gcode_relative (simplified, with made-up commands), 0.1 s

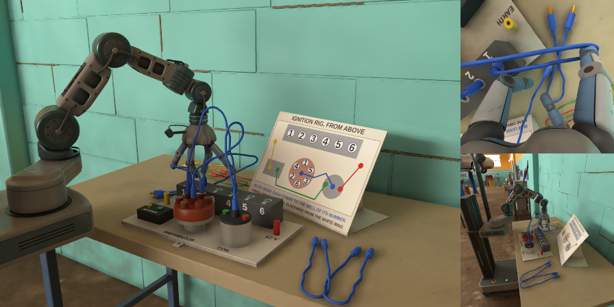R 571 -56 82, -1 1 -100, 97 24 -1, 25, tips 0 -22 158, 106 0 152, 0 22 157, -124 0 138. Base. Camera -395 -1077 529, 71 65 -27, 67 -74 -2

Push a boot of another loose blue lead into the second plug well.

G91 G1 X0.0 Y0.0 Z0.0 A0.0 B0.0 C0.0 S25.2
M100 (index) 1.7 0.0 -4.0
